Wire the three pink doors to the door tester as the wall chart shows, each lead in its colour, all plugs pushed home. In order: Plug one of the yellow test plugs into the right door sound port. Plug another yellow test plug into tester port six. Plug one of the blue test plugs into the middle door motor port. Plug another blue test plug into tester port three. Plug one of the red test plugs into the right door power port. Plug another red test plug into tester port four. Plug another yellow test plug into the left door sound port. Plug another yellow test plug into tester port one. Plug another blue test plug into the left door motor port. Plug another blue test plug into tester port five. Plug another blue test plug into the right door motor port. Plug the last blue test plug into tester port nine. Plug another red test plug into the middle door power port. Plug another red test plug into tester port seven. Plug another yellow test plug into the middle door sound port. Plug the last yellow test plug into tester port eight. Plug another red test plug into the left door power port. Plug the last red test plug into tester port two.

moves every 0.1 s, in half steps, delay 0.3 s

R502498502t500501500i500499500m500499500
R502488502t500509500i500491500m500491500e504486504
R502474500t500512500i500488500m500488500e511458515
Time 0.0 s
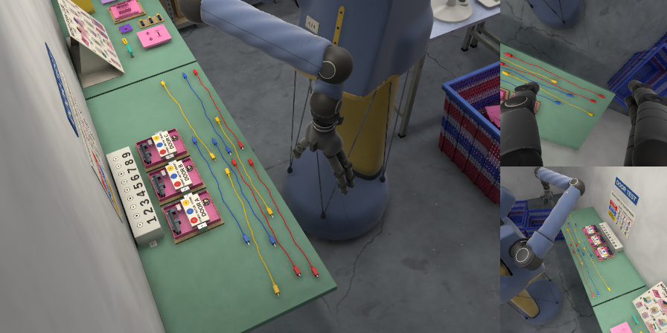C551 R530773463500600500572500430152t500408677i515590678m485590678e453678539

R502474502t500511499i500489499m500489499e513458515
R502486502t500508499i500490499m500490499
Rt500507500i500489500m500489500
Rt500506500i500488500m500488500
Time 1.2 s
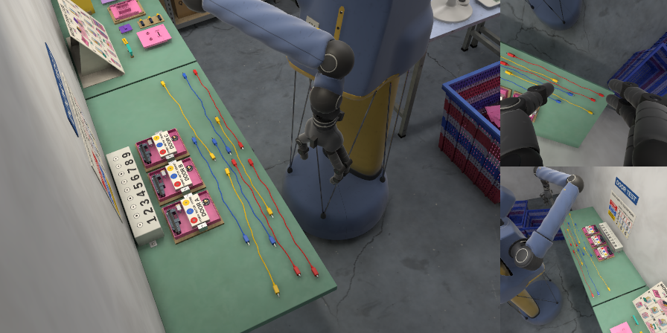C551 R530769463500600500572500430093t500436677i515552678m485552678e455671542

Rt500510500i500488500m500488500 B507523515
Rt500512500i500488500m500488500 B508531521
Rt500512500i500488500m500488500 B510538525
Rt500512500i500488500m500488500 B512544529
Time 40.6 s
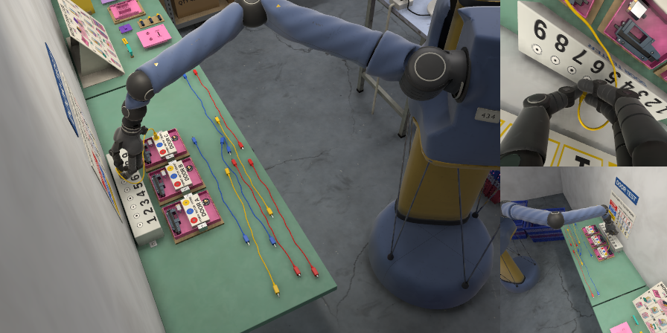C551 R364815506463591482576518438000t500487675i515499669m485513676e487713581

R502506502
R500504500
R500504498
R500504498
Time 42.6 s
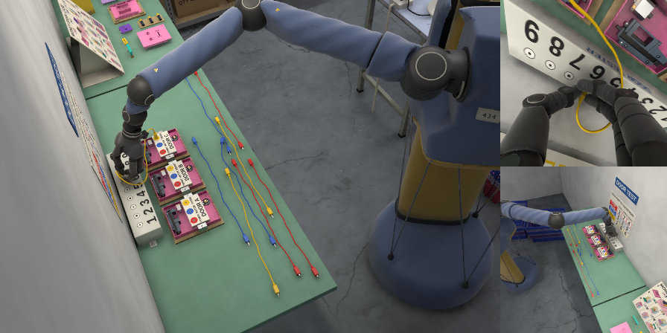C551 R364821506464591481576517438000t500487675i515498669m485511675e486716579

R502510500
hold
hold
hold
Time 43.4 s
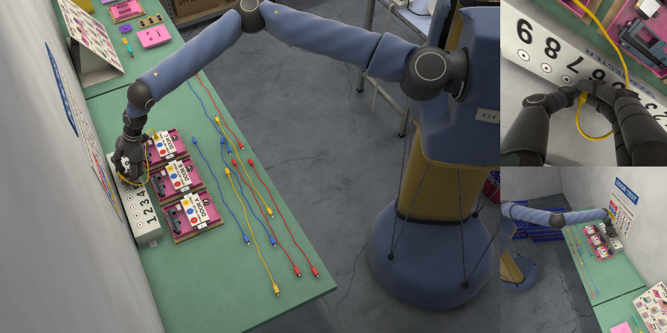C551 R363824506464591482576517438000t500486675i515498668m485512675e485717579

R500468498504500498500
R500468500504502498500
R500480498
R500492500502500500500t500499500i500505503
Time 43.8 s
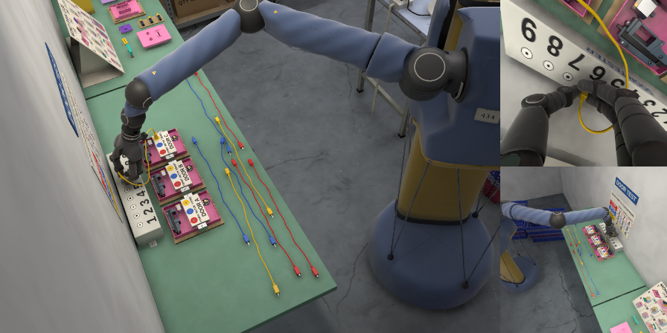C551 R363820506465592483577518438000t500484676i515499668m485514676e485716577

Rt500497500i500511506m500502501
Rt500497501i500514507m500503502
R504494500t500495501i500514506m500506502
R508480502i500510504m500505502
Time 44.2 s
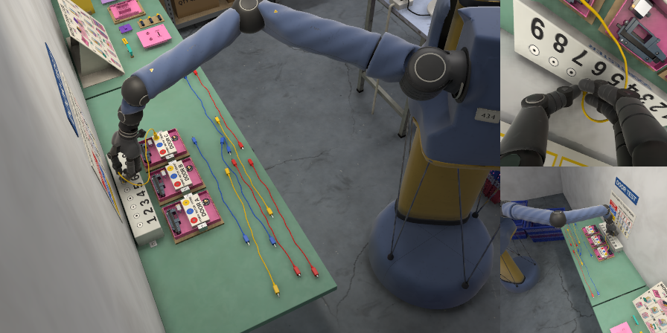C551 R363818505466593485576518438003t500483676i515504671m485514676e485715576

R514460505i500507502m500504501
R523436509i500504501
R533418510e513484521
R549406511m500501500
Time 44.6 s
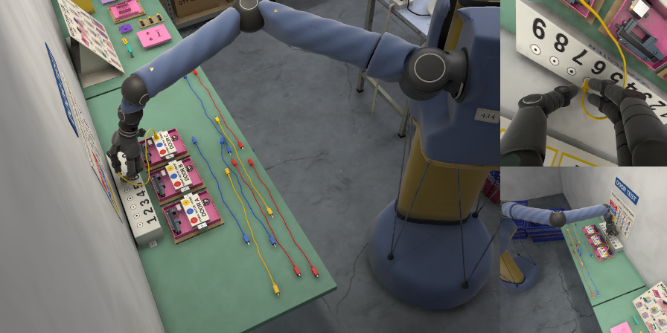C551 R364815506465593485576518438017t500479677i515518677m485519678e486714577

R565402512
R583410513
R598424510
R608440507
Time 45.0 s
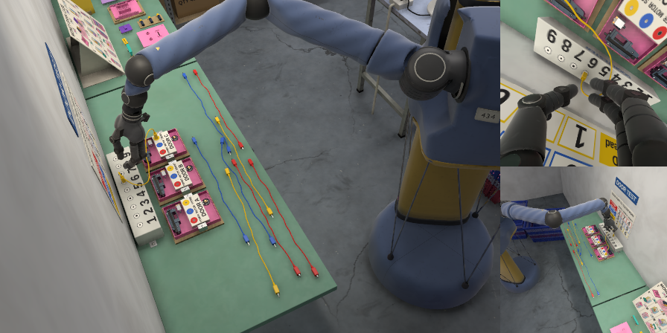C551 R374796508465592485576519438019t500478677i515520678m485520678e492706587

R616456503e543486555
R622470503e543494555
R622478501e543498553
R624486501
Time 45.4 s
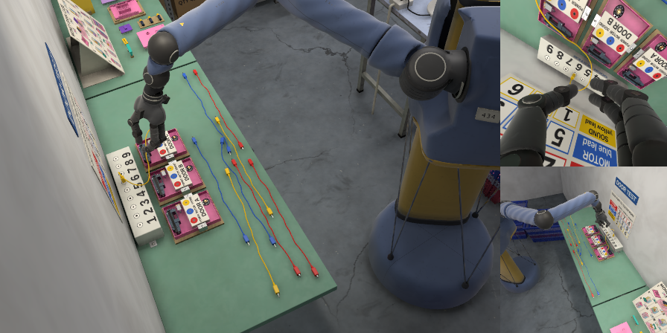C551 R396782510464592485576520438019t500478677i515520678m485520678e504699601

R624492499
R620498499e552458533
R610500499e549454525
R588502497
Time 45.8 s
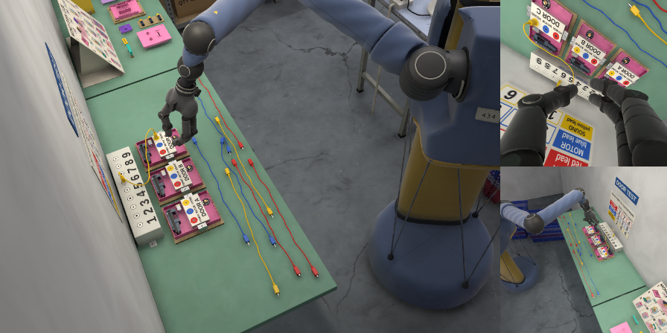C551 R422779511464592485576520438019t500478677i515520678m485520678e515697613

R562504498
R532504498
R512500499
hold
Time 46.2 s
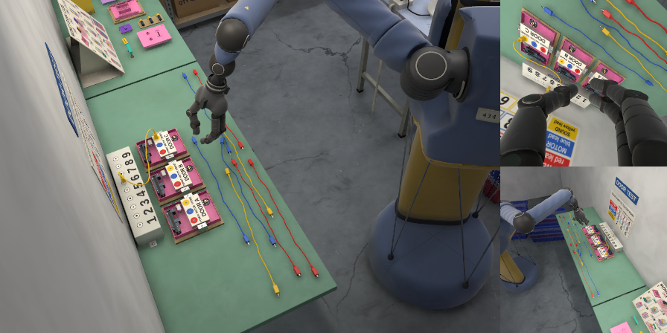C551 R441780511464592485576519438019t500478677i515520678m485521678e524690618

hold
hold
hold
R502498496
hold
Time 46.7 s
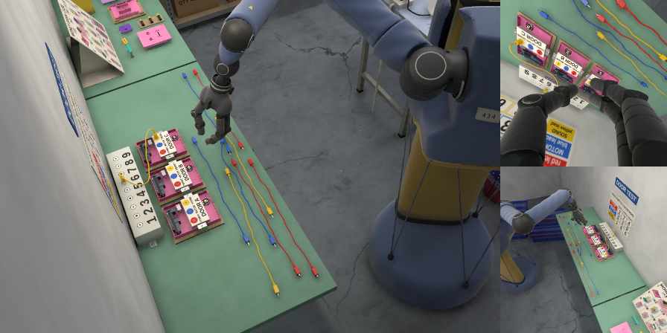C551 R442780511465593485576518438019t500478677i515520678m485521678e524690619

hold
hold
R482500497t500501500m500499500
R456504495t500506498i500497499m500496499
R422512493t500502500i500499500m500498500
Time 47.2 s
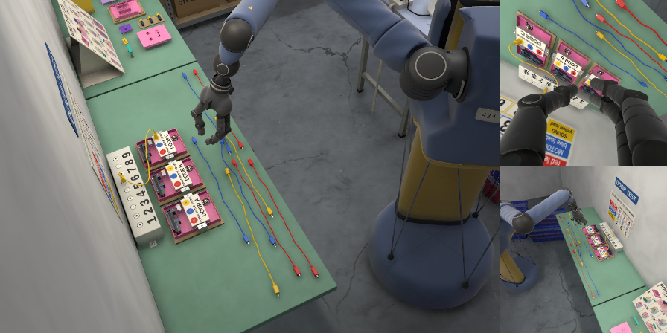C551 R442780511466593485576518438019t500478677i515520678m485521678e524690618

R398520490t500506498i500496499m500495499
R382526489t500499500i500501500m500499500
R374530490t500498501i500500501m500500501e433530442
R372532488500500502500m500502501e432536438
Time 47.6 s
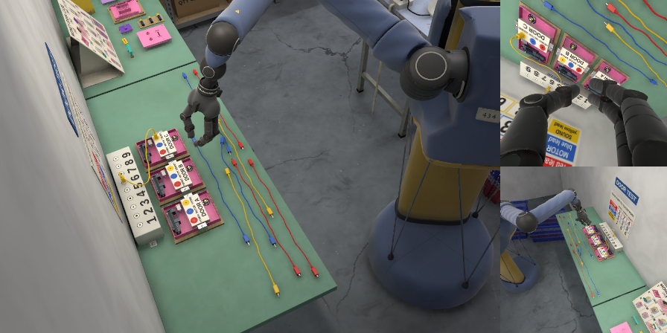C551 R427783509466593485577518438013t500482676i515518677m485518678e517691612

R374536490e432536432
R374540490e434536428
R376544491e435538422
R380552491e435546418
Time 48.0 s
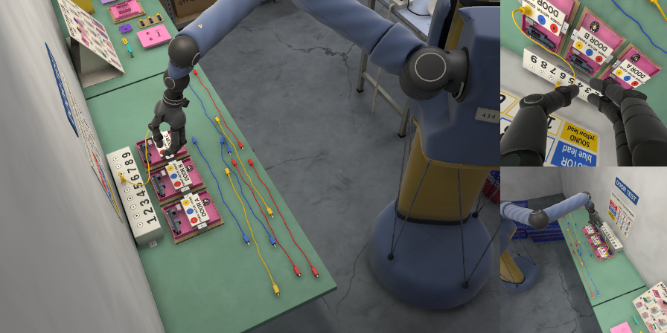C551 R399791508468593484577517438015t500480677i515519678m485518678e503697599

R384560491e437554416
R406572492e446556425
R434578496e458554439
R466566498
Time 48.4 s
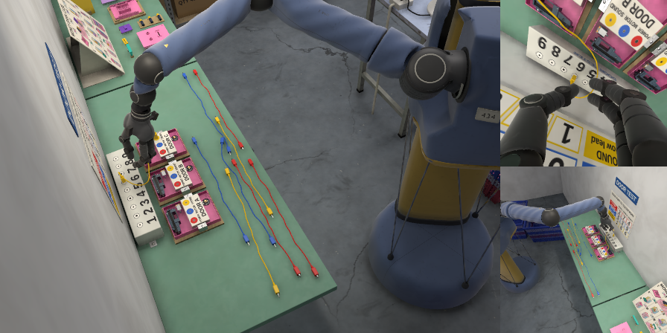C551 R376801506468593484577516438016t500480677i515519678m485518678e493703587

R490546499
R502522502
hold
hold
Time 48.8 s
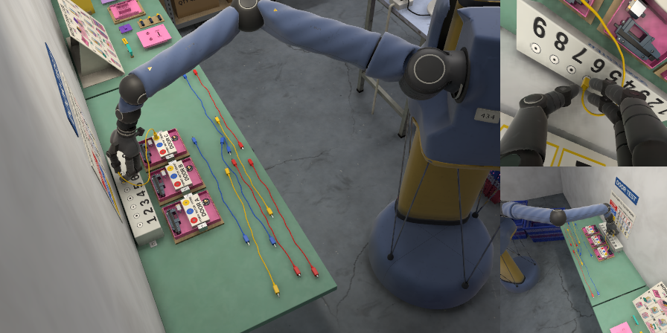C551 R363818505467593485577517438016t500480677i515519678m485518678e484713575

R502498500
hold
hold
hold
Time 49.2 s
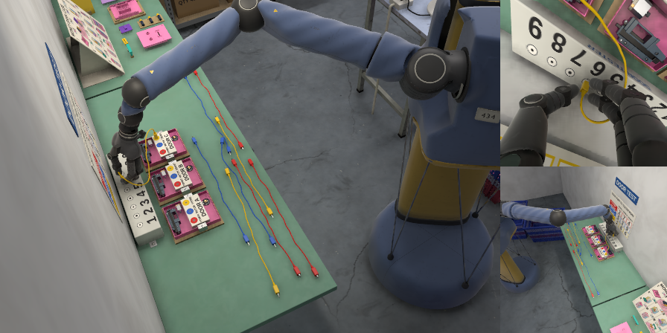C551 R363819505466593485577518438016t500480677i515519678m485518678e485713575

R502496502
hold
hold
hold
Ri500485494
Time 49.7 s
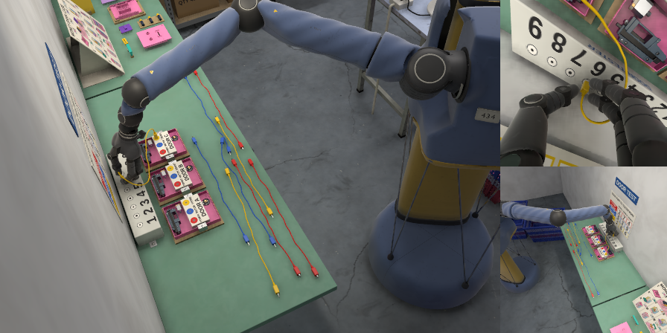C551 R363819505466593485577518438016t500480677i515519678m485518678e485713575

hold
Ri500485494
Ri500488494
Ri500491495
Ri500495496
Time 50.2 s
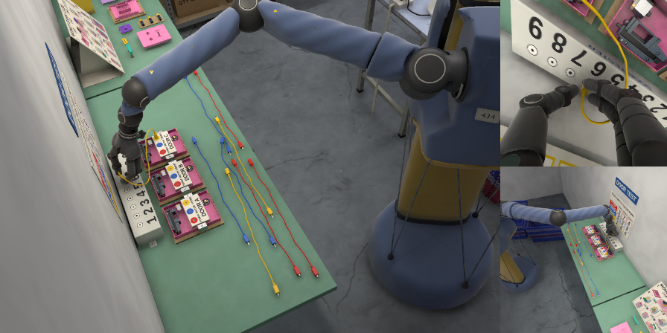C551 R363819505466593485577518438009t500480677i515505673m485518678e485713575

Ri500498498
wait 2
R504506502
R504514502
R504510500
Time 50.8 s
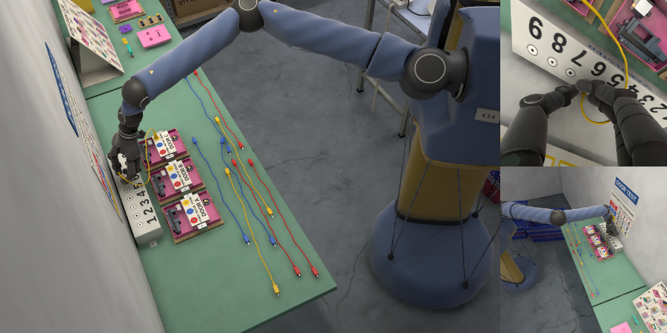C551 R363819505466593485577518438004t500480677i515496667m485518678e485713575

hold
hold
R502496502
hold
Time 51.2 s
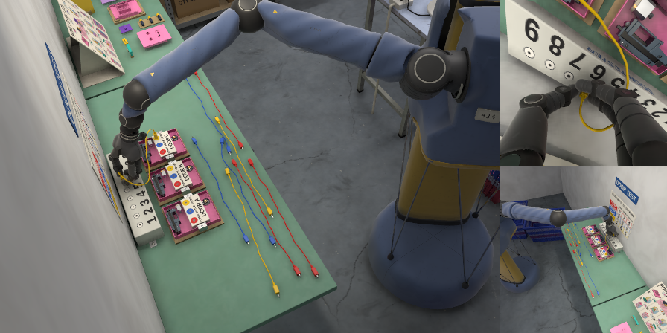C551 R363822505466593485577518438004t500480677i515496667m485518678e484714575

hold
Rt500520492m500485494
Rt500523488
Rt500523488m500485494
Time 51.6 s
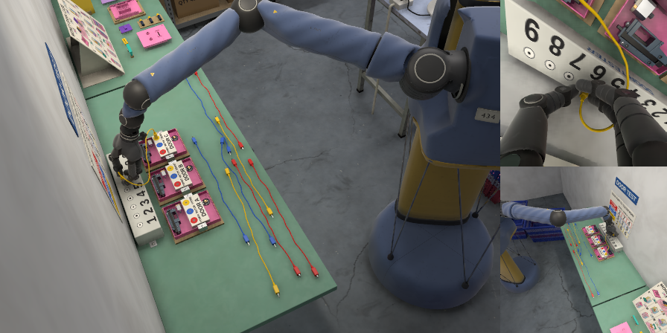C551 R363821506466593485577518438004t500480677i515496667m485518678e484714575

Rt500522486m500485493
Rt500522486
hold
hold
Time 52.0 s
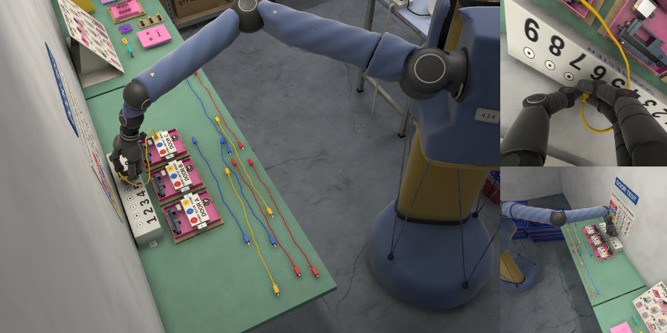C551 R363822506466593485577518438000t500489673i515498668m485514677e484714575

hold
hold
R502498500
R500500500
R500504500
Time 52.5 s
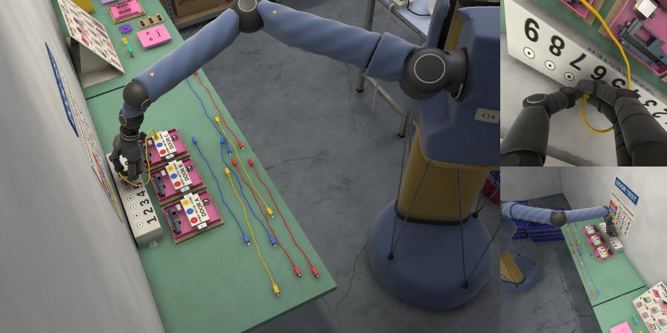C551 R363822506466593485576518438000t500490673i515499668m485515677e484714575

R498506500
R498508502
R500512500
R502514500
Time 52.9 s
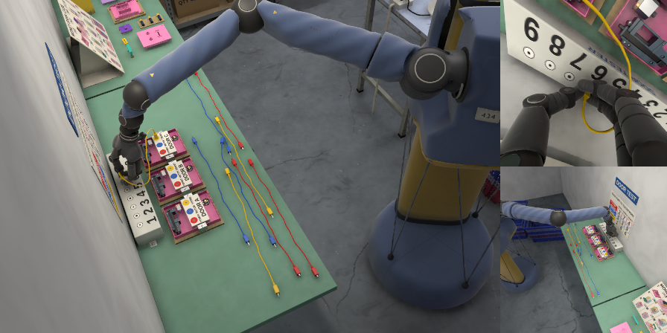C551 R362822506466593484577518438000t500490672i515499668m485515676e484714574

R502512500
R500512500
hold
hold
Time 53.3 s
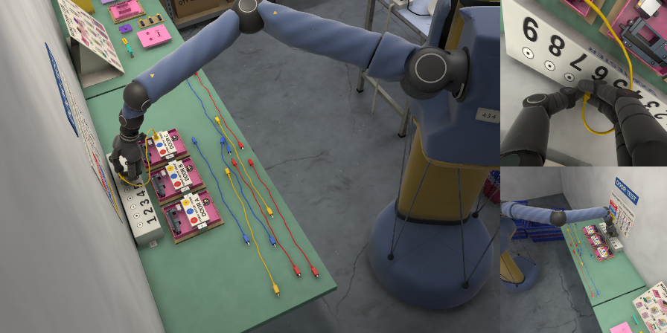C551 R362823506466593484576518438000t500491672i515499668m485515676e484715574

R500512502
R498512504
hold
hold
R500502500t500515492i500498500m500487496
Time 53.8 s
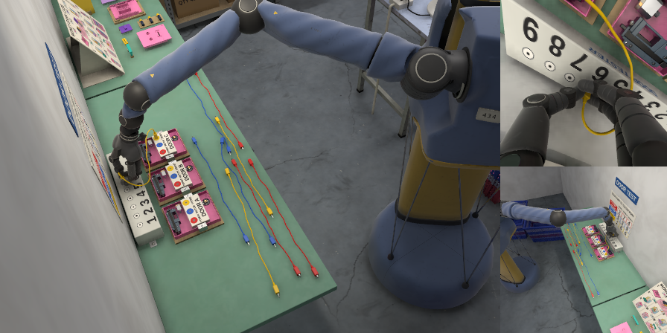C551 R362823506466593484577517438000t500491671i515499668m485516676e484715574

R502492500500500500500t500504498i500499500m500495499
R510478505t500498500i500502500m500501500
R517456511t500497500i500503501
R527422516
R531398516i500503501e517470521
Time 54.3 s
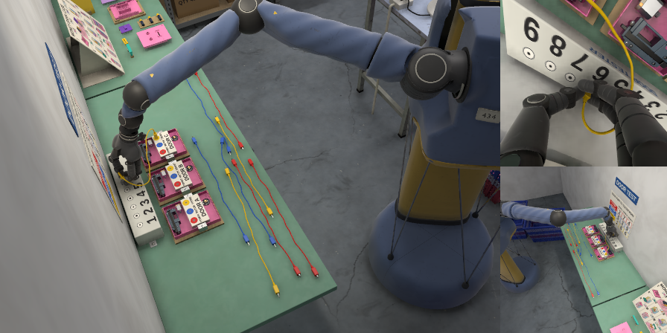C551 R362822506466593483577517438000t500490672i515499668m485517676e485714575

R525396510t500495502i500512506m500500501e511476511
R514414503t500493503i500514507m500502501
R506450498t500492504i500515508m500502502
Rt500494503i500510505m500502501
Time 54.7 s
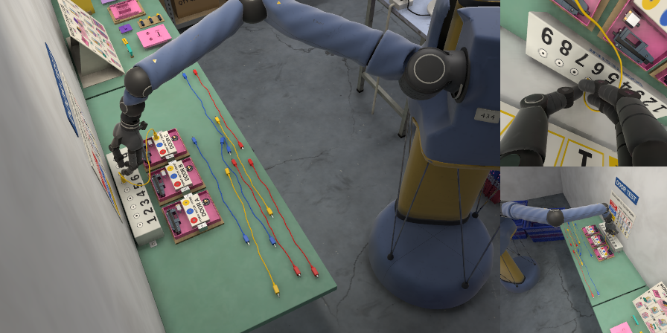C551 R367806509465592484576518438000t500487672i515502668m485518676e490706582

Ri500507503
hold
R506494502
R525490512496506494500
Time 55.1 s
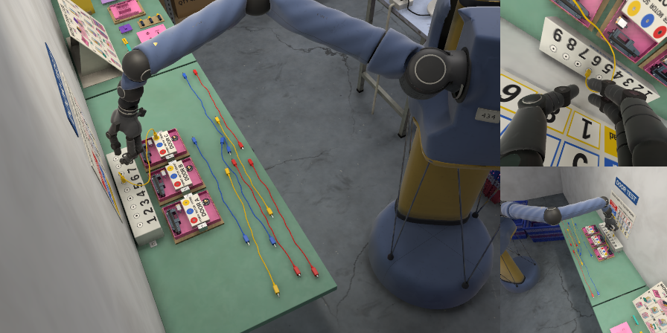C551 R368797509466593484577517438017t500479676i515518677m485520678e490704582

R547486521493512486500
R560486530489522475500
R568490534484528467500
R570496534482532461500e502504506
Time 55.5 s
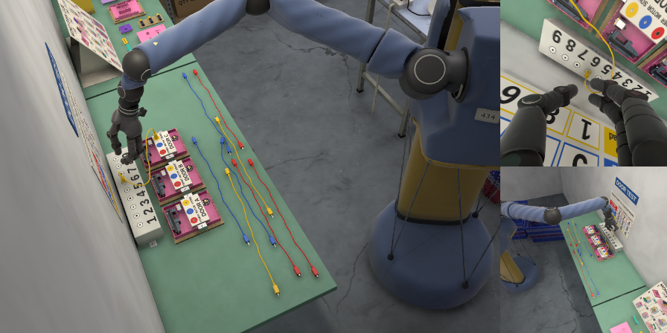C551 R371797510468593483575514436019t500478676i515520678m485520678e492703585

R572498536481534457500e504490502
R574500535481536457500e506480500
R574502537483536457500e510482505
R574502539483536457500e509494511
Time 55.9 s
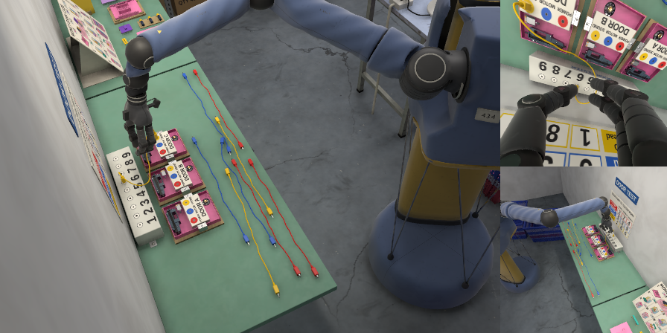C551 R386795517487596477560489421020t500478676i515521678m485520678e495702590

R572506536481534457500e509510519
R572510536479534457500e513512525
R574514537481534457500
R574514539480536459500
